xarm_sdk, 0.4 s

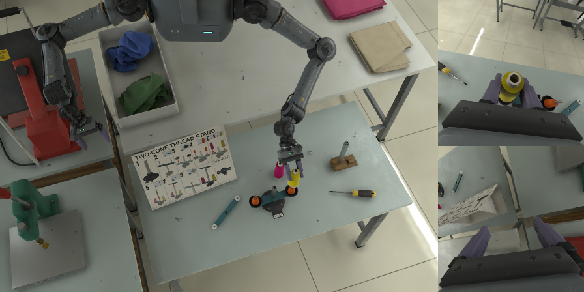R 484 -388 343, 17 28 -94, 27 -94 -23, 94. L 543 437 212, 72 27 -64, 35 -94 0, 40. Base. Camera 1384 242 1899, -50 -7 -86, -6 100 -4
right.set_servo_cartesian([484.0, -387.9, 343.3, -166.3, -13.6, 12.5])
right.set_gripper_position(850)
left.set_servo_cartesian([542.6, 437.5, 212.0, -179.7, -50.3, 20.1])
left.set_gripper_position(362)
base.move(0.0, 0.0, 0.0)

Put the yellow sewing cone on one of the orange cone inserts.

right.set_servo_cartesian([484.0, -388.0, 343.3, -166.3, -13.6, 12.5])
left.set_servo_cartesian([543.3, 436.9, 193.0, -179.2, -49.9, 19.7])
left.set_gripper_position(290)
